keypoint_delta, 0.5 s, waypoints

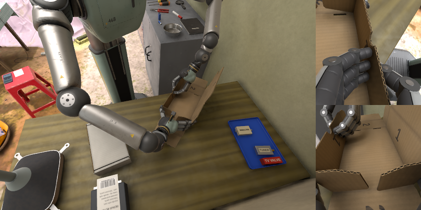R 112 637 379, 48 38 79, 85 1 -52, 126, tips 0 -88 137, 23 101 129, 0 94 134, -23 87 138. L 120 630 531, -55 72 -43, -71 -12 70, 0, tips 0 13 144, 23 -3 144, 0 -3 145, -23 -4 144. Base. Camera 674, 2 82 57, 100 -2 0

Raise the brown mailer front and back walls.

R498500506516502501507501486t500506503i500498502m500499501r500497502 L510504506503501497504501498t500477488i500508497m500511496r500507497 B500500500
